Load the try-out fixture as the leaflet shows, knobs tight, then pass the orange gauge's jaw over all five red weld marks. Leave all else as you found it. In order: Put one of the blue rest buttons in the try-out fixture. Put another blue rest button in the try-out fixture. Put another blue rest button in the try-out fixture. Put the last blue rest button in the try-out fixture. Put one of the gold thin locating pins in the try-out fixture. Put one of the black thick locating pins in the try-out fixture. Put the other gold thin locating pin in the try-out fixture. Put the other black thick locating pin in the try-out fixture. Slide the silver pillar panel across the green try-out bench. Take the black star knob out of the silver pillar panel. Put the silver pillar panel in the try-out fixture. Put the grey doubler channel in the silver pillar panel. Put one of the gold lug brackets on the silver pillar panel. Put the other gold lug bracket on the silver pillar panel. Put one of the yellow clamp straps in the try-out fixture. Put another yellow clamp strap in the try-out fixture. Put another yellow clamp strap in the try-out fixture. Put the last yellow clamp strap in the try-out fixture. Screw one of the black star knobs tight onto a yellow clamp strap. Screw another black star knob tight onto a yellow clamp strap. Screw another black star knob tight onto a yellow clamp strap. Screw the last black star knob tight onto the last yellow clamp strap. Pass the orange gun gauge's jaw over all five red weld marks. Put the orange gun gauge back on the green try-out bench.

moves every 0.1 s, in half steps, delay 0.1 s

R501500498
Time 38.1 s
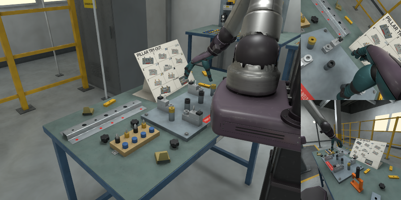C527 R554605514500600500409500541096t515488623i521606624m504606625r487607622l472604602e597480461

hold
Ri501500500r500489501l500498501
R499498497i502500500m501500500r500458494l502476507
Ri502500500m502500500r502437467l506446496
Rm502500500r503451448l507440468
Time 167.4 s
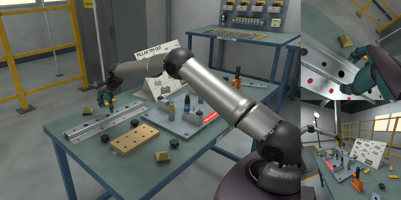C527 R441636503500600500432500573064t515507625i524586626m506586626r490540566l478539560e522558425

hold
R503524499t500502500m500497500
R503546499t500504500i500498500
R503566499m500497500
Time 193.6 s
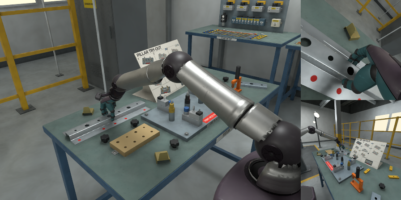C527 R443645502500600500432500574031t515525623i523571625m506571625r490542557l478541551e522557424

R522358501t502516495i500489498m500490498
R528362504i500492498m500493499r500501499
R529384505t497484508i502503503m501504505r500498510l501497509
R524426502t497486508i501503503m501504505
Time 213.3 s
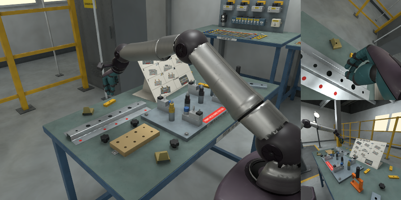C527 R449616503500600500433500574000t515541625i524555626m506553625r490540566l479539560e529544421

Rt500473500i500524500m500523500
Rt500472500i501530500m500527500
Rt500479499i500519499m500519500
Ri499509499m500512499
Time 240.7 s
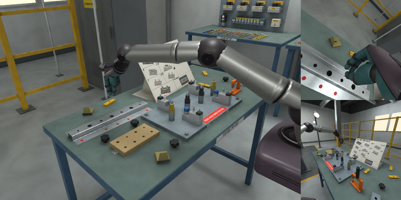C527 R451616502500600500433500574000t515541625i524554626m506553626r490540566l479539560e550555441

Rt501477500i501529501m500522500
Rt500471500i500524500m500525500
Rt500479500i499518499m500520500
hold
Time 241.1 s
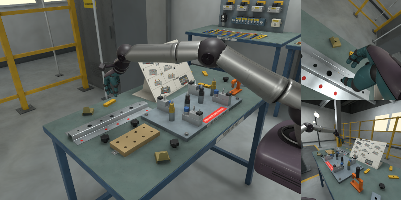C527 R451616502500600500433500574049t515515625i524580626m506578626r490540566l479539560e550555441

Rt500496499
Rt500499499
hold
hold
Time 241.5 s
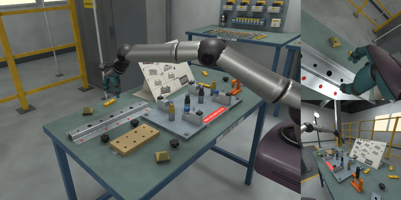C527 R451616502500600500433500574063t515508624i523586626m506587626r490540566l479539560e550555441

R501522498
R495548497
R489584496
R482610495t500503501i500497500m500496500
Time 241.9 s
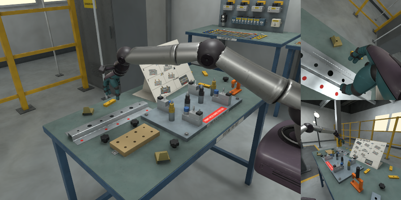C527 R450622502500600500433500574063t515508624i523586626m506587626r490540566l479539560e548557441

R482624495t500506500i500498500m500497499r500500499l500500499
R482626495t500503500i500498500m500497500r499500500
R489610496t500505500i500498500m500498500r500500499
R495588497i500496500m500495500r500500501
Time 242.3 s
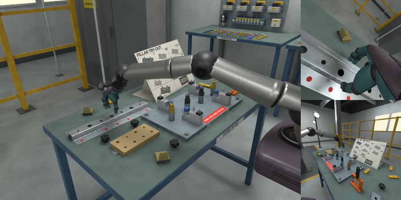C527 R447641502500600500433500574056t515512624i523583626m506583625r490540566l478539559e544569442

R501556498t500504500i500495500m500495500l500500501
R504532497t500504500i500495500m500495500
Rt500504500i500495500m500495500
Rt500504500i500495500m500495500
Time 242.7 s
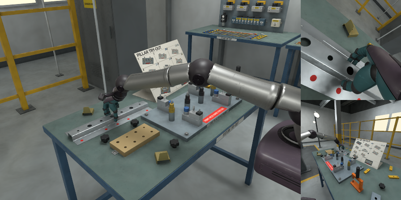C527 R447649501500600500433500574045t515517625i523577626m506577625r490540567l478539560e543572442

Rt500504500i500495500m500499500
Rt500507499i500496499m500496499r500500499l501500499
Rt501519496i499491498m500491497r500500497l501500497
Rt502529491i499485496m499485495
R503498499t503530491i499484497m499485495r500500497l501500497
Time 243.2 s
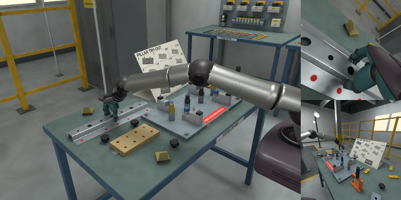C527 R447649501500600500433500574040t515520624i523575625m506575625r490540564l479539558e543573442

Rt503531490i499483496m499483495r500500497l501501497
Rt503530491r500500497
Rr500500497l500500498
Rr500500497l500500498
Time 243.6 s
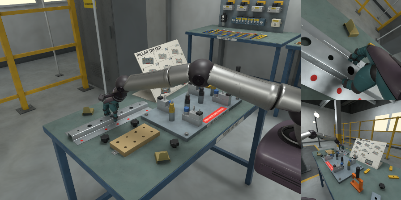C527 R447649501500600500433500574040t515520624i524575625m506575625r490540561l479540555e543573442

hold
Rr500501497l500501498
R503494499
R503488499
R504464500
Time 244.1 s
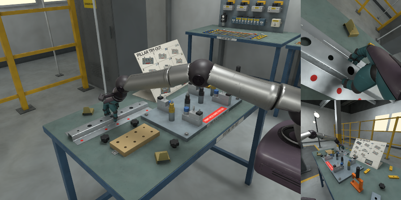C527 R447649501500600500433500574040t515520624i524575625m506575625r490541557l479540552e543573442

R504434500r500501499l500501499
R508392502
R512358502
R524360502t501516494i499490498m500490498r499502499l500501500
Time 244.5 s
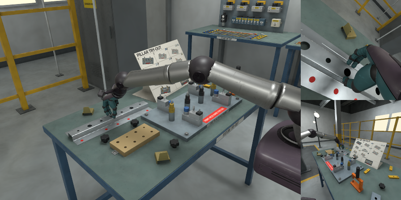C527 R447638501500600501433499574002t517544618i523561622m505561621r490541556l478541551e545565441

R529364505t500507498i499493499
R532386504t497484508i501505503m501504505r500498510l501498509
R526426503t498485508i501504503m501504505l501497509
R515464501t498489506i501502502m501501503
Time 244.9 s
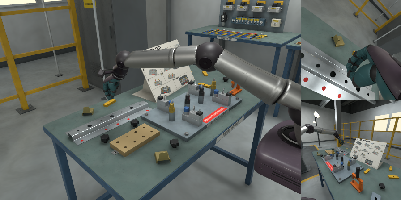C527 R451619502500600500433500574002t516542621i523560624m506558623r490541561l479540556e550555441

Rt500500502i501498501m500497501
Rt500504500i500496500m500495500
Rt500505500i500496500m500495500
Rt500505500i500495500m500495500
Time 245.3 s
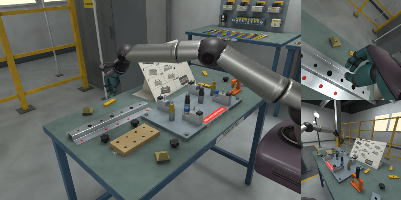C527 R452616502500600500433500574004t515538624i524559625m507556625r490540566l479539560e550554441

Rt500496500i500503500m500505500
Rt500480500i500515500m500515500
Rt500470500i500528500m500529500
Rt500473500i500524500
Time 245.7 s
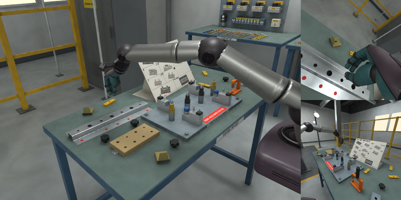C527 R452616502500600500433500574021t515529625i524566625m507564625r490540566l479539560e550554441

Rm500517500
hold
hold
hold
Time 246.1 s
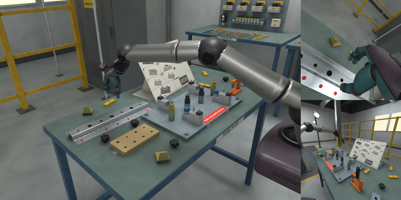C527 R452616502500600500433500574063t515508625i524586625m507585625r490540566l479539560e550554441

hold
hold
R499520497
R495546497
R489584496
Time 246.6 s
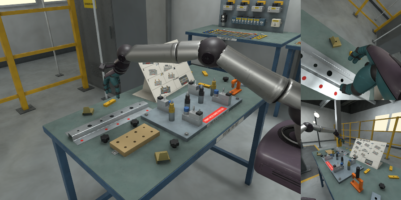C527 R451618502500600500433500574064t515507624i524586625m507586625r490540566l479539560e549555441

R484610496t500501500i500499500
R481626497500502500500t500506500i500497500m500497500r500500499l500500499
R482628495t500503500r500501500l500500499
R489610496t500507500i500497500m500496499r500500499
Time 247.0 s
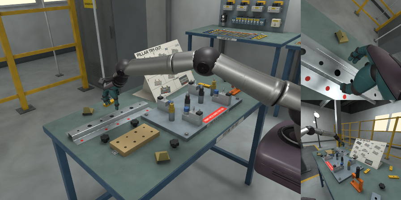C527 R448637502501600500434500575058t515511625i524583625m507584626r490540565l479539559e545565441

R495588497t500504500i500495500m500495500r500500501l500500501
R498556499t500504500i500495500m500495500
R503532499t500504500i500495500m500495500
Ri500495500m500495500
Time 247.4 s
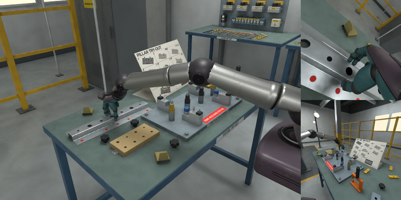C527 R447649501500600500434500575047t515516625i524578625m507578625r490540566l479539560e543572442

Rt500504500i500495500m500495500
Rt500504500i499500500m499500500
Rt500505499i500497500m500497499r500500499l500500499
Rt501517497i499491499m500491498r500500497l501500497
Rt502527493i499485497m500485496
R503498499t502530491i498484496m499484495r500500497l501501497
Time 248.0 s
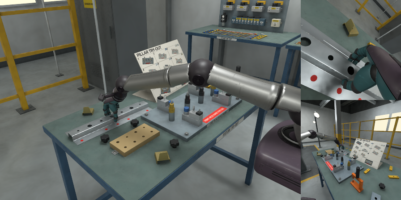C527 R447649501500600500434500575041t515519624i524575626m507575625r490540564l479539558e543572442

Rt502531491i498483496m499483495r500500497l501500497
Rr500500497l500500498
Rr500500497l500500498
Rr500500497l500500498
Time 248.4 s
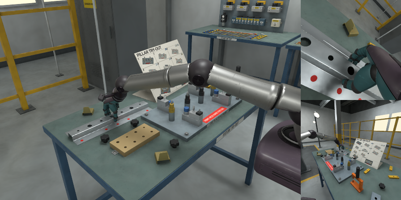C527 R447649501500600500434500575040t515520624i523575625m506575625r490540560l479539555e543573442

hold
Rr500501498l500501498
R503496499
R504488500
R504462500r499501499l500501499
R506428501
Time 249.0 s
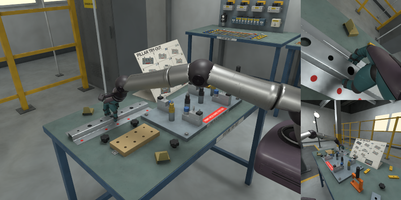C527 R447649501501600500434500575040t515520624i523575625m506575625r490541558l479540552e543572442

R509384500
R513348501t503532490r500501499l500501499
R526352503t502516494i500490498m500491498
R534356505t501507498i500493499m500494499r500501499
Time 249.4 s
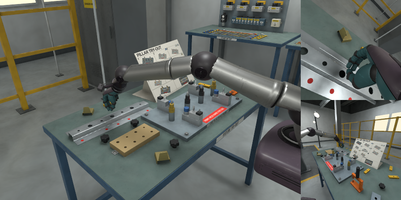C527 R448632501500600500434500575000t517549616i522559622m506558620r490542556l478542551e546562441

R536380506t498484508i502504503m500504505r500498510l501497509
R528422504t498485508i501503503m500504505
R517462502t498489506i501501502m500501504
Rt499500502i500497501m500497501
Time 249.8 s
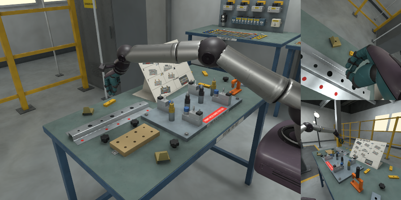C527 R452615502500600500434500575009t515537624i524561625m506560625r490540565l479539559e550553440

Rt500505500i500495500m500495500
Rt500505500i500495500m500494500
R503504499t500490500i500507500m500509500
R496526498t500476500i500521500m500523500
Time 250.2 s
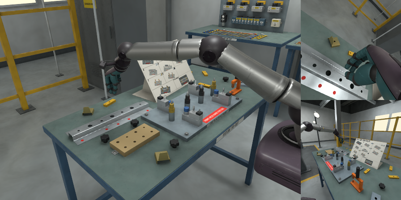C527 R453614502500600500434500575000t515540624i524556626m506554626r490540566l479539560e551553440

R490554497t500470500i500527500m500529500
R482588495t500478500i500521500m500521500
R478606495
R478606495
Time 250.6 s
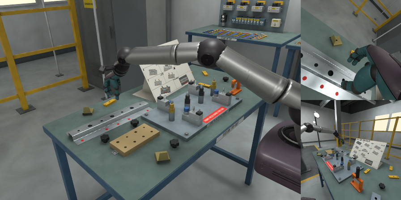C527 R451623502500600500434500575059t515510625i524584626m506584626r490540566l479539560e548559441

R482586495
R490552497
hold
R501506498
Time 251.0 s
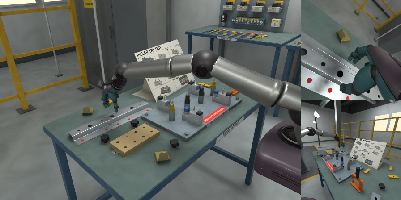C527 R448636501501600500434500575063t515508625i524586626m506586626r490540566l479539560e545566441

hold
hold
hold
R503522499i500501500m500499500
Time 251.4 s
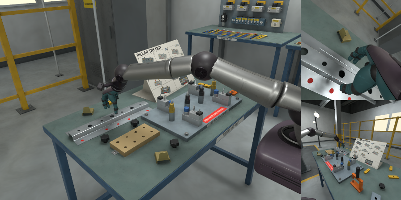C527 R447637501500600500434500575063t515508625i524586626m506586626r490540566l479539560e545566441

R503546499t500507500i500498500m500496499r500500499l500500499
R504566500t500503500i500497500m500497500r500500499l500500499
R504568500t500504500m500495500r500500501l501500500
R504552500t500503500i500496500m500495500r500500501l500500501
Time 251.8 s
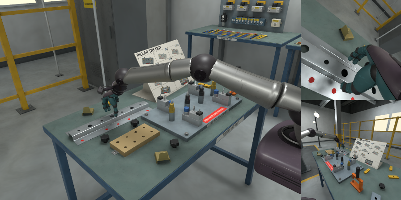C527 R447644501500600500434500575057t515511625i524584626m506583625r490540565l479539559e544570441

R503532499m500495500
Rt500503500i500496500m500495500
Rt500504500i500495500m500495500
Ri500494500m500498500
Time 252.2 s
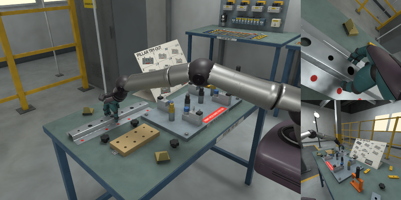C527 R447649501500600500434500575048t515515625i524580626m506577626r490540566l478539560e543572442

Rt500504500i500494500m501500500
Rt500505500i500494500
Rt500506499i500496499m500496499r500500499l501500499
Rt501518496i499490498m499489497r500500497l501500497
Rt502529492i498484496m499484495
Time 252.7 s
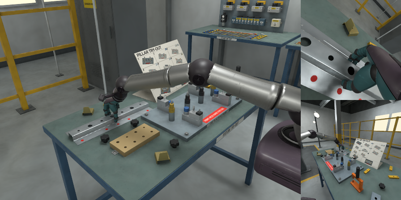C527 R447649501500600500434500575042t515518625i524575626m507576625r490540566l479539559e543572442

Rt503531491i498483496m499484495r500500497l501500497
Rt503531491i498482496m500483495r500500497l501500497
Rr500500497
Rr500500497l500500498
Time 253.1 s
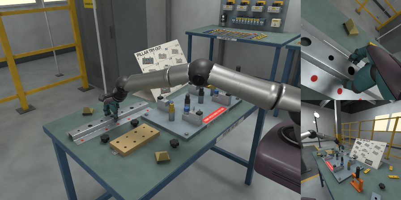C527 R447650501500600500434500575040t515519624i524575626m506575625r490540562l479539555e543572442

Rm499483495r500500497l500500498
R504494500
R504486500r500501498l500501498
R504460500
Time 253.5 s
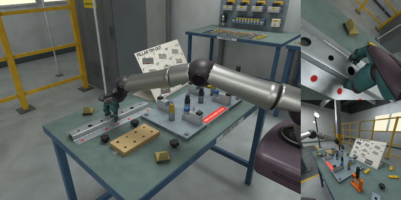C527 R447649501500600500434500575040t515519625i524574626m506574625r490540559l479539553e543572442

R506428501
R509382500501500503500t503532490r500501499l500501499
R515350501
R527352501t501516494i499489497m500490497r499501499l500501499
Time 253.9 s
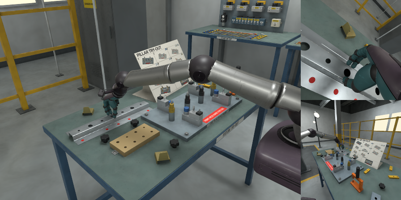C527 R448638501500600501434499575000t517545618i522559622m506560621r490541557l479541552e545564441

R533358507m500493499r499501499
R536382506t497484508i502504503m501504505r500499509l501498508
R528424504t498485508i502504503m500504505
Rt498490506i501502502m500502503l500499507
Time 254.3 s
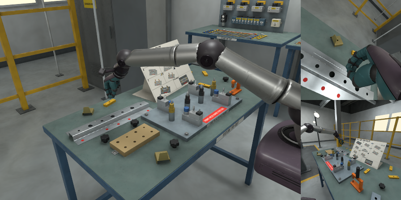C527 R452617502500600500434499575001t516542621i523559624m506557623r490540562l479539555e551553440

Rt500501502i500497501m500497501
R504496500t500505500i500496500m500496500
Rt500505500i500495500m500496500
R504496500t500505500i500495500m500495500
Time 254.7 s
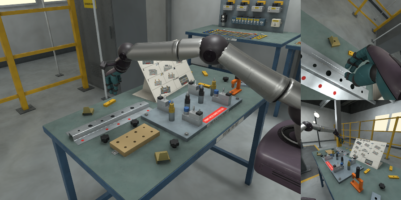C527 R453615502500600500434500575002t515539624i524557625m506555625r490540566l478539560e551552440

R503504499t500490500i500507500m500510500
R496526498t500478500i500522500m500523500
R490554497t501472500i501528500m500528500
R482586495t500476500i500521500
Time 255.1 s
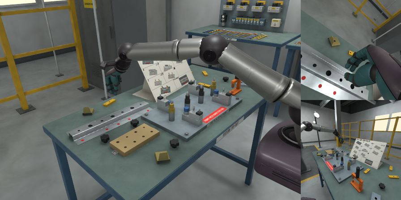C527 R453616502500600500434500575028t515527625i524570626m506569625r490540566l478539560e550554440

R478604495i500511500m500512500
R480602496
R484584496
R491552495
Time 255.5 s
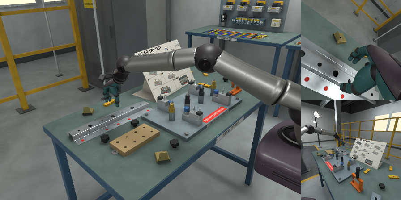C527 R449632502500600500434500575062t515508625i524586626m506586625r490540566l478539560e546563441

hold
hold
R503500499
hold
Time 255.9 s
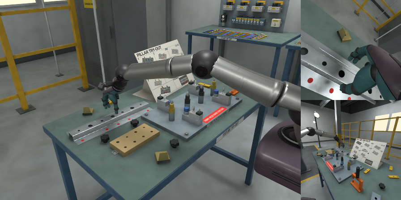C527 R448637501500600500434500575063t515508625i524586626m506586625r490540566l478539560e545565441

hold
R502522501i500501500
R502546501t500507500i499498500m500496500r500500499l500500499
R502566501500502500500t500503500i500497500m500497500r500500501l501500500
R503568499t500505500i500498500m500497500r500500499l501500499
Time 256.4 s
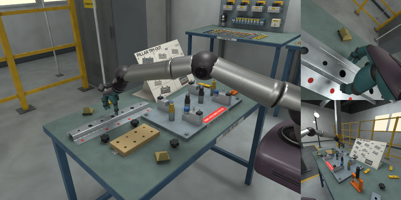C527 R448641501500600500434500575059t515511625i524585626m506584625r490540565l478539559e544568441

R503550499t501515498i500492499m500492498r500500498l500500498
R504532500t500503500i500497500m500495500r499500500l500500501
Rt500503500i500495500m500495501r500500501l500500501
Rt500497500i500495500m500496501
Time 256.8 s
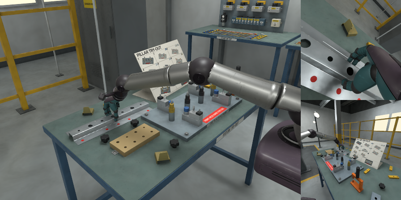C527 R448649501500600500434500575046t515517624i524579626m506578625r490540565l479539559e543571441

Rm500495500
Ri500494500m500499500
Rt500506499i500497499m500497499
Rt501519497i499492498m500491497r500500498l500500498
Rt502529493i498486497m500486495r500500497
